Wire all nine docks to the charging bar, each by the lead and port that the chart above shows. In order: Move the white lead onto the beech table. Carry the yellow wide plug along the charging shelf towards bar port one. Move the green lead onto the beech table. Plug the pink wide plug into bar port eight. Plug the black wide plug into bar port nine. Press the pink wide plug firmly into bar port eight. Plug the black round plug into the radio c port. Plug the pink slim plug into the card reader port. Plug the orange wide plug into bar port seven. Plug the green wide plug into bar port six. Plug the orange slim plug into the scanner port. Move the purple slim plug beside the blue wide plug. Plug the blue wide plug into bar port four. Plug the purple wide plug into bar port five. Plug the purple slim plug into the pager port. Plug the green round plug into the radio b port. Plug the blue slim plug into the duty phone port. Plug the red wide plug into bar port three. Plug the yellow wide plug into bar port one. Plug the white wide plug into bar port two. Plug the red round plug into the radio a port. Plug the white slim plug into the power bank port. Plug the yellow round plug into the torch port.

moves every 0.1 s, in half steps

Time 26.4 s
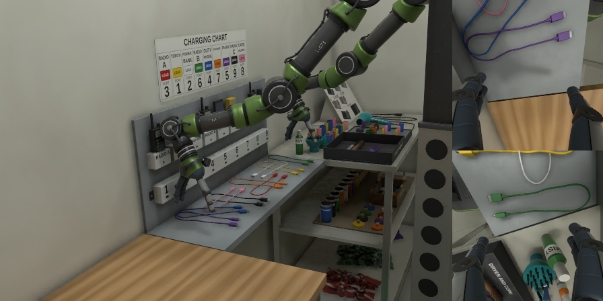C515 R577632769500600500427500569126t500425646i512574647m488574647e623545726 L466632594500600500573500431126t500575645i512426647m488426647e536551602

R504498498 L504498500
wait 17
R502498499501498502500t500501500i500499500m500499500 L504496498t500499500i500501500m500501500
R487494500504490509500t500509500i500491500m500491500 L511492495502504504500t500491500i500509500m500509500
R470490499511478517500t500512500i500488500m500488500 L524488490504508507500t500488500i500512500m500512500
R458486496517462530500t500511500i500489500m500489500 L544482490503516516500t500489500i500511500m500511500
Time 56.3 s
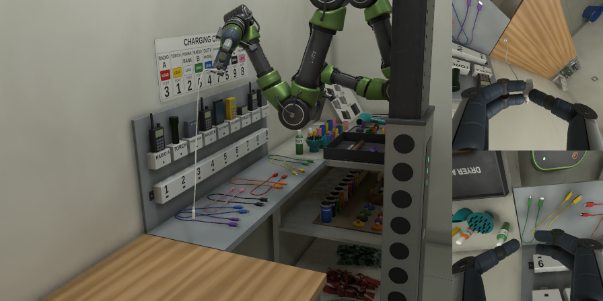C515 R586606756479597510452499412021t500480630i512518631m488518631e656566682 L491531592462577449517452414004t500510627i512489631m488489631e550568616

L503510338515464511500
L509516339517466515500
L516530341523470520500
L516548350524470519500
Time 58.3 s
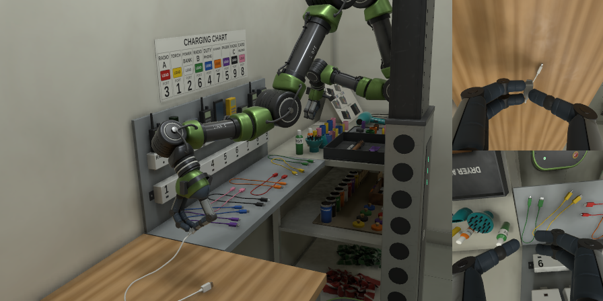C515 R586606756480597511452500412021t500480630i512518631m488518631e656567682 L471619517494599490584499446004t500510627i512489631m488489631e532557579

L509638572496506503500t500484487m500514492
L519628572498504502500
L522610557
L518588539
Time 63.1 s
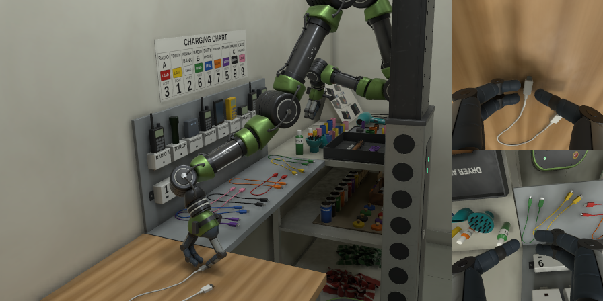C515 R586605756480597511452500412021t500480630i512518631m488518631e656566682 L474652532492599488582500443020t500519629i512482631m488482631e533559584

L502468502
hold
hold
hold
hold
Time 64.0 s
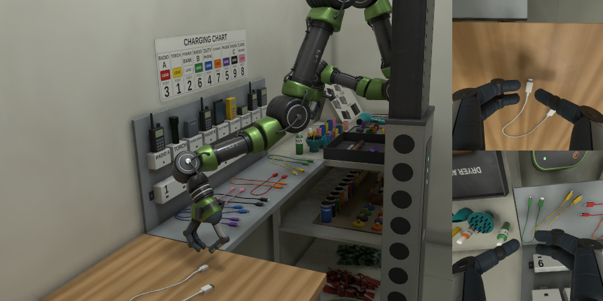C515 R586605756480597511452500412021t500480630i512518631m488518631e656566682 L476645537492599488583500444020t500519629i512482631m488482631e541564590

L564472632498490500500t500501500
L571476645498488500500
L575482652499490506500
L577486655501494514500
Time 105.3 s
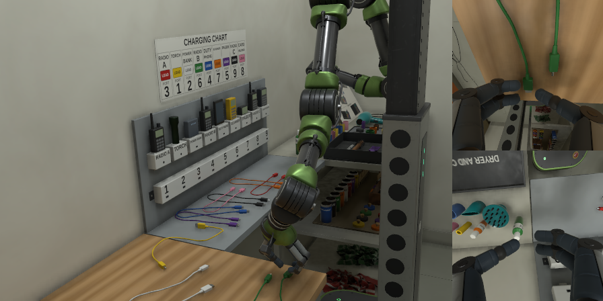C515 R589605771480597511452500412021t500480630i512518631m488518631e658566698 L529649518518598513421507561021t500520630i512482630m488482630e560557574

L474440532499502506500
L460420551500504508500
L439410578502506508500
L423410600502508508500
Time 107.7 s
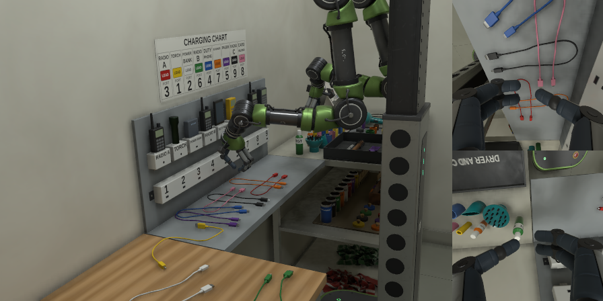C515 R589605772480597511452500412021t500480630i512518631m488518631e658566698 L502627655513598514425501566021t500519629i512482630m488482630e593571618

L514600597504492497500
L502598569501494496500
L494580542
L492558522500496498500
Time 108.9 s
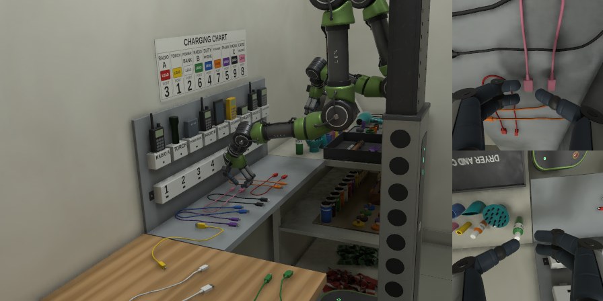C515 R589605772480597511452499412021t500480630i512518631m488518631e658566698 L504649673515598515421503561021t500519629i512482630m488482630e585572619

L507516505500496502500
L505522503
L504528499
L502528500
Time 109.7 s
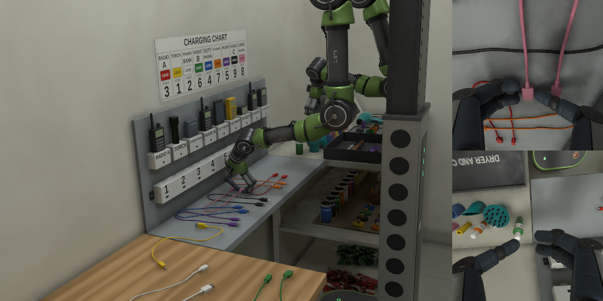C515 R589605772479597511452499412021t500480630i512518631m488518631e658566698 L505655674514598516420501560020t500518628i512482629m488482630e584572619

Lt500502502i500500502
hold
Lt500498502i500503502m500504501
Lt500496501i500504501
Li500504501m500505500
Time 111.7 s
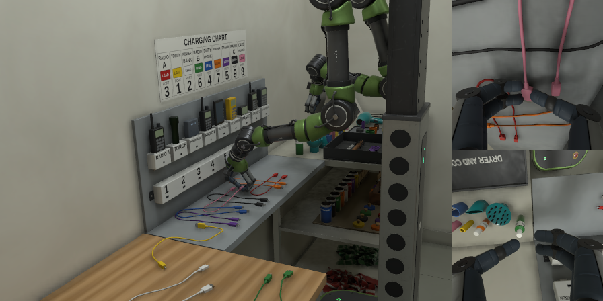C515 R590602773480597511452499412021t500480630i512518631m488518631e657567698 L505652674514598515422502563009t500512626i512485630m488487630e585572619

R525432542 L523406481500558502500t500493498i500510495m500510494
R531430551 L532396475500586502500t500492497i500511494m500511493
R535438562 L534400475500606502500t500490495i500512493m500512492
R539452571 L532412477500616500500t500488493i500513492m500513491
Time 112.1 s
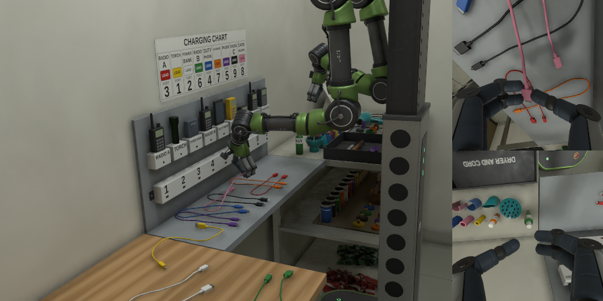C515 R593591780479597511452499412021t500480630i512518631m488518631e648569699 L509638670517598509448501585009t500513627i512485630m488488630e588572618

R543480577 L528424480500620500500t500487493i500514492m500514491
R543504579 L527434480500620500500t500486493i500515491m500515491
R542532575 L525440483497616507500
R538550566502500498500 L525442484496610519500
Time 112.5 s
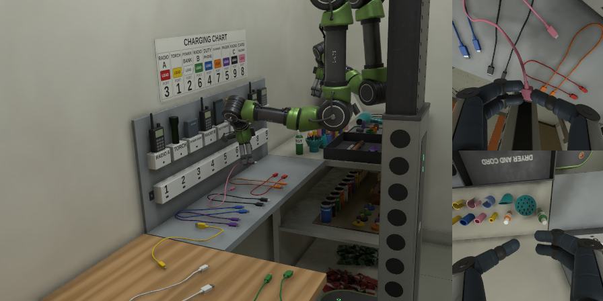C515 R601589795479597510452499412021t500480630i512518631m488518631e639571704 L514624666516599495522501597009t500512627i512485630m488487631e582573621

R531558553 L524444489494602540500
R524556538 L523446491493596557500
R517544525 L517452494491594565500
R513534514 L513454495487596566500t500490496i500513492m500513492
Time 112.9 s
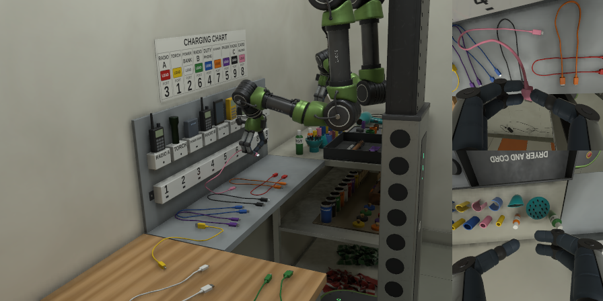C515 R605599803480597510452499412021t500480630i512518631m488518631e637572705 L517615665482598490570520569009t500512627i512485630m488487631e589572616

R508518507 L508458498482598561500t500493497i500512493m500512492
L504460499477600556500
L502460502472602551500m500511492
L500462502467604546500
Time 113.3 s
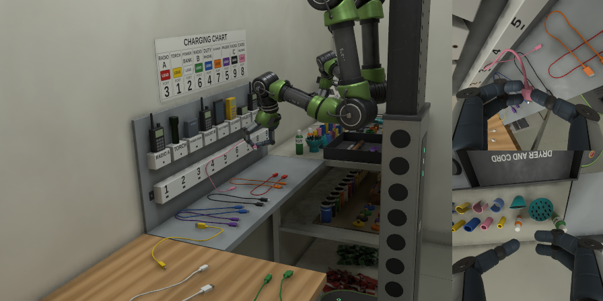C515 R606601804480597511452500412021t500480630i512518631m488518631e637572705 L517608665447585501583553517009t500513627i512485630m488487631e596570607

L501460504461604541500
L499460504457604538500
L497458507452602535500
L495456507447600531500t500491496i500512492m500512492
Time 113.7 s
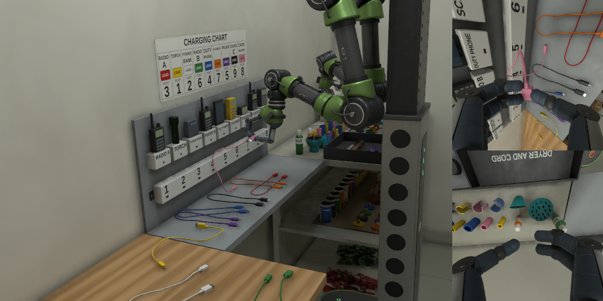C515 R606601804480597511452500412021t500480630i512518631m488518631e637571705 L516600666434573520560566455009t500513627i512485630m488487631e598568600

L494450509443598530500t500490495i500514491m500513491
R500500500 L492444512436596528500t500488494i500515490m500515490
L491434514432592526500t500487493i500516489m500515489
L487420517428586527500
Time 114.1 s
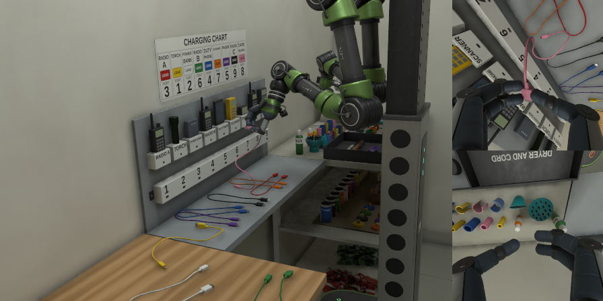C515 R606601804480597511452500412021t500480630i512518631m488518631e637572705 L515593668437571531517552416009t500513627i512485630m488487631e595568599

L485404517430580525500
L484386520432572524500
L484374522428558527500
L486368523427544534500
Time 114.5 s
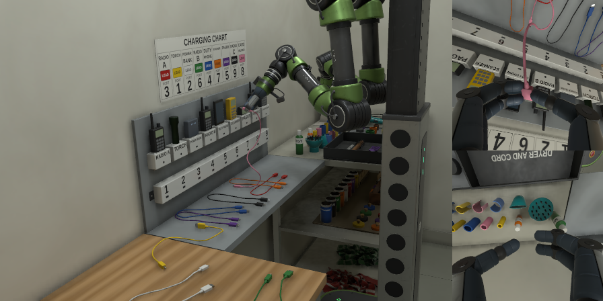C515 R606601804480597511452500412021t500480630i512518631m488518631e637572705 L512573672441575529464507407009t500513627i512485630m488487631e587571606

L490366522431528533500
L496364521438516527500
L503362524446510517500
L510364529455506509500
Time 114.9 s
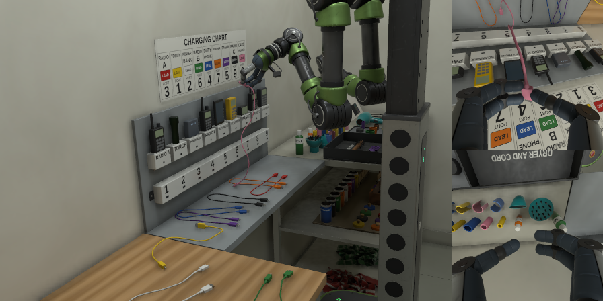C515 R606601804480597511452500412021t500480630i512518631m488518631e637572705 L510550675431572509454466418009t500513627i512485630m488487631e578573624

L518370537467508501500
L528382547477512497500
L536406554489518494500t500488494
L540434553495520495500
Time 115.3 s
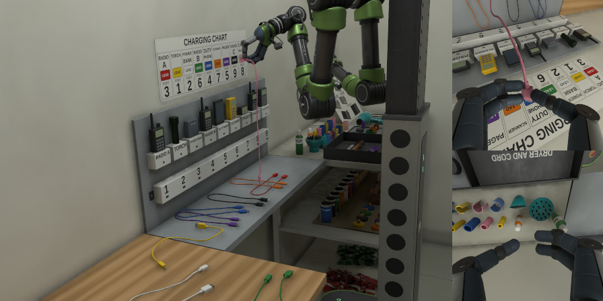C515 R606601804480597511452500412021t500480630i512518631m488518631e637572705 L514529683432573502448454428009t500513627i512485630m488487631e572568649

L535460542500518498500
L527478531502514500500t500491497i500514491m500513491
L516490517502510500500t500494499i500512492m500512492
Li500512491
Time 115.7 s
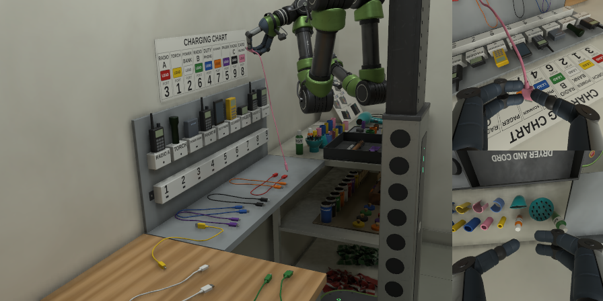C515 R606601804480597511452500412021t500480630i512518631m488518631e637571705 L519524689433574507442455432009t500513628i512486630m488488631e573566656

Lt500493497
hold
hold
hold
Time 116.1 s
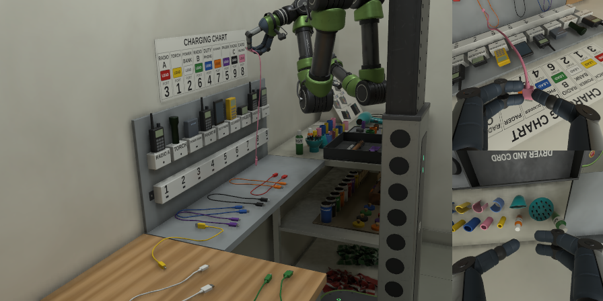C515 R606601804480597511452500412021t500480630i512518631m488518631e637572705 L519524690434574509441455433010t500514629i512486629m488488631e573566656

hold
R501498496 L501500494
R501496494 L501500494
hold
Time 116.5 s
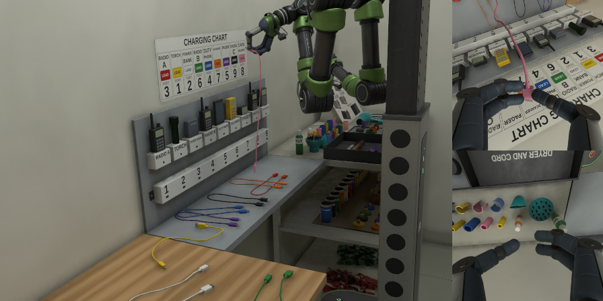C515 R606601804480597511452500412021t500480630i512518631m488518631e637571705 L519524690434574509441455433010t500514629i512486629m488488631e573566656

hold
hold
hold
hold
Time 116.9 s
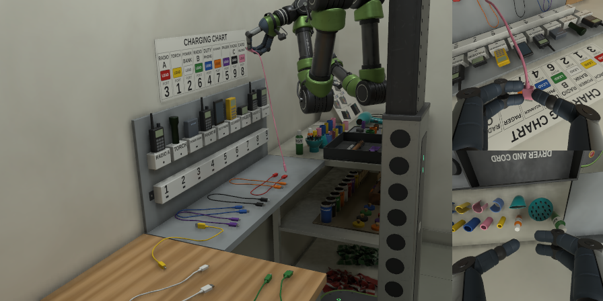C515 R606601804480597511452500412021t500480630i512518631m488518631e637571705 L519524690434574509441455433010t500514629i512486629m488488631e573566656

hold
hold
L501498496
hold
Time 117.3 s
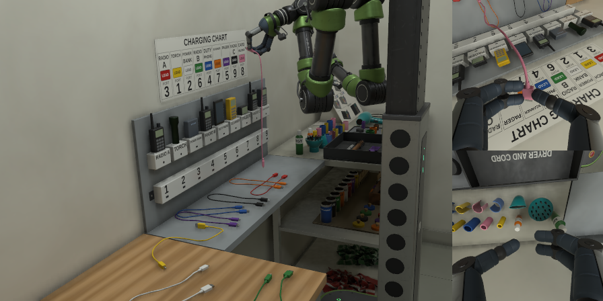C515 R606601804480597511452500412021t500480630i512518631m488518631e637571705 L519524690434574509441455433010t500514629i512486629m488488631e573566656

hold
hold
hold
L504500499498502498500
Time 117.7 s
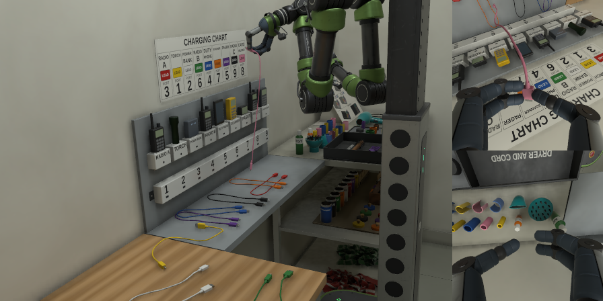C515 R606601804480597511452500412021t500480630i512518631m488518631e637571705 L519524690434574509441455433010t500514629i512486629m488488631e573566656

L507500505495508497500
L514498518490520490500
L521498532483532485500
L533496552471548479500
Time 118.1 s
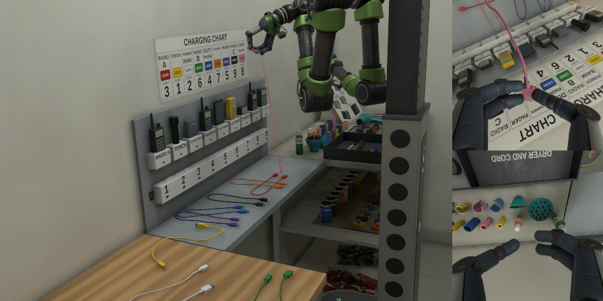C515 R606601804480597511452500412021t500480630i512518631m488518631e637571705 L521524692437577510435455439010t500514629i512486629m488488631e573565658

L545498570465560479500t500491496i500511492m500511492
L556498584463566481500
L563500589468568484500t500490495i500512492
L566502590477564486500t500488494i500513491m500513491
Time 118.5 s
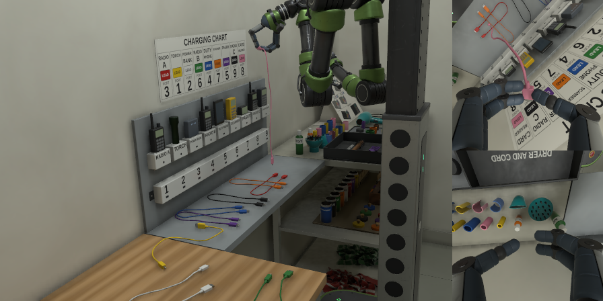C515 R606601804480597511452500412021t500480630i512518631m488518631e637571705 L530524707452587513413455480010t500514629i512486629m488488631e575561666

L567506588485562487500t500486492i500514490m500514490
L569510586497558484500t500486492i500515489m500515489
L568514582506554480500
L569522578513550473500
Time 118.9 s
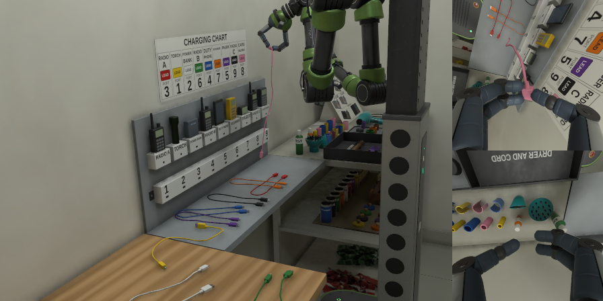C515 R606601804480597511452500412021t500480630i512518631m488518631e637571705 L542526722466591522408462514009t500513628i512486629m488488631e578559670

L570534571516544468500
L564556554510532467500
L556580535502518469500
L544598517494504473500
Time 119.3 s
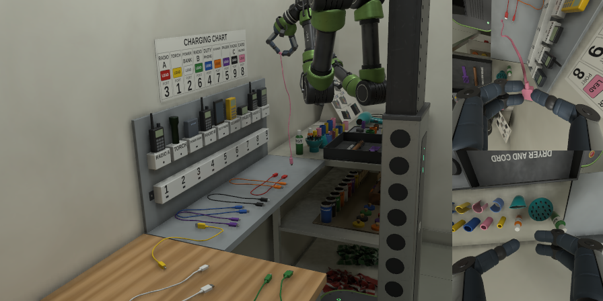C515 R606601804480597511452500412021t500480630i512518631m488518631e637571705 L553535734488594531408478532009t500513628i512486629m488488631e577561667

L534606505491492475500
L529610502490482480500
L527610503490476484500
L526612507493468487500t500489495i500515490m500514490
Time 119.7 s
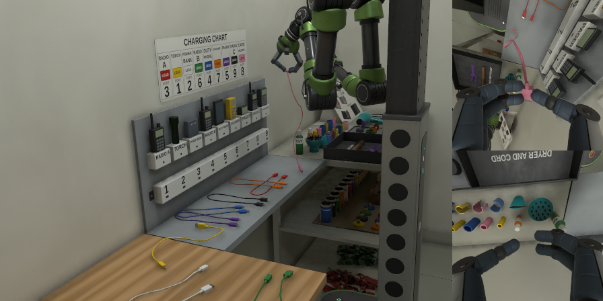C515 R606601804480597511452500412021t500480630i512518631m488518631e637571705 L559554735498597525404492525009t500513628i512486629m488488631e578565659

L526612509496464489500t500488495
L525612511498460490500t500490496i500514490m500513490
L523610512500458492500t500492497i500512491m500512491
L519610512503454493500t500490496i500514490m500513490
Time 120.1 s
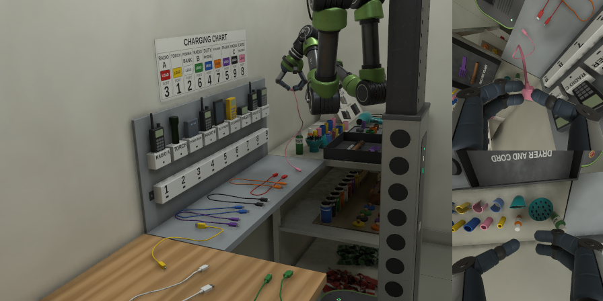C515 R606601804480597511452500412021t500480630i512518631m488518631e637571705 L563571737499597523400498506009t500513628i512486630m488488631e580567653

L515612513505454493500t500488494i500515489m500514489
L507612513505452493500t500487494m500515489
L499612513506450491500
L488610513506446489500
